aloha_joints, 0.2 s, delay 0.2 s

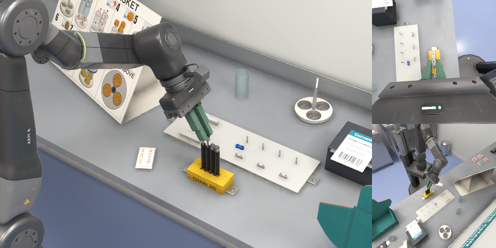R joints 26 24 97 -34 63 -75, 381 -340 144, -20 -46 -87, -91 41 0, 10. Torso joints 422. Camera -609 -530 1062, 73 17 -66, 20 -98 -3
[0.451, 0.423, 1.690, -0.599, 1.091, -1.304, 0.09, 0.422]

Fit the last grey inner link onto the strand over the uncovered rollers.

[0.453, 0.452, 1.716, -0.614, 1.049, -1.267, 0.20, 0.422]
